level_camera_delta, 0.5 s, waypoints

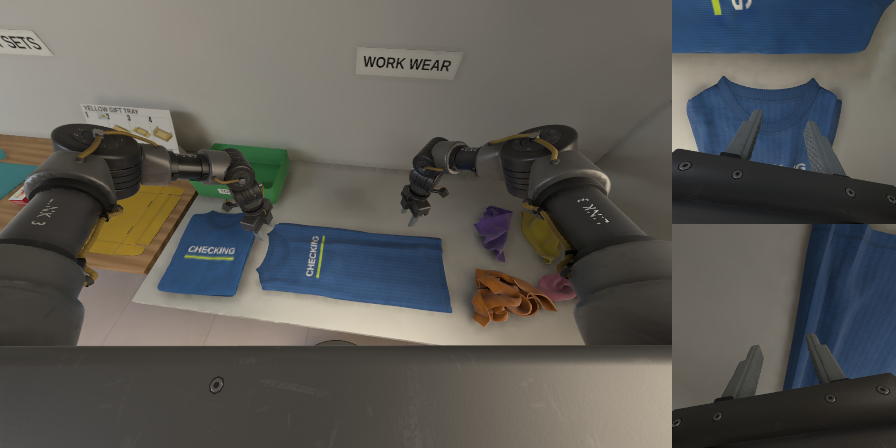R 269 680 491, 0 100 0, 27 0 -96, 52. L -252 674 427, 0 100 0, 29 0 96, 50. Base. Head 0 56. Camera 785, 0 83 56, 100 0 0

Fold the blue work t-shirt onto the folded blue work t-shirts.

R459499498500470500506 L570496455500540499504 B500500500
